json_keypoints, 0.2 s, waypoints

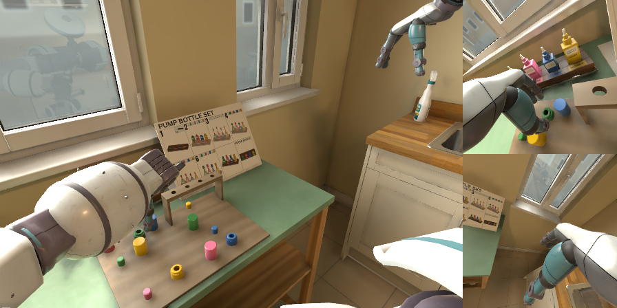R 706 -281 1319, 0 0 -100, 100 0 0, 119, tips 21 -14 152, 30 130 154, 6 130 155. L 686 537 920, 2 4 -100, -61 -79 -5, 52, tips 21 -21 153, 34 -94 155, 9 -94 154. Base. Camera 36 400 1455, 86 -21 -46, -24 -97 -2
{"right": {"points": [706.6, -280.9, 1439.4, 636.9, -281.1, 1319.5, 775.9, -281.0, 1319.3], "thumb": [21.3, -13.6, 151.9], "index": [30.0, 129.6, 153.6], "middle": [5.7, 130.3, 154.5]}, "left": {"points": [682.7, 531.8, 1039.7, 663.6, 508.5, 918.1, 707.7, 565.4, 921.6], "thumb": [21.4, -21.4, 153.2], "index": [33.7, -94.0, 154.7], "middle": [8.8, -93.8, 154.5]}, "base": [0.0, 0.0, 0.000]}

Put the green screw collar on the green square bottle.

{"right": {"points": [706.0, -280.8, 1439.9, 636.3, -281.0, 1320.0, 775.3, -280.8, 1319.8]}, "left": {"points": [682.6, 532.0, 1029.7, 663.7, 508.5, 908.1, 707.7, 565.4, 911.6], "thumb": [21.2, -21.8, 153.2], "index": [33.7, -93.5, 154.7], "middle": [8.9, -93.9, 154.6]}, "base": [0.0, 0.1, 0.000]}
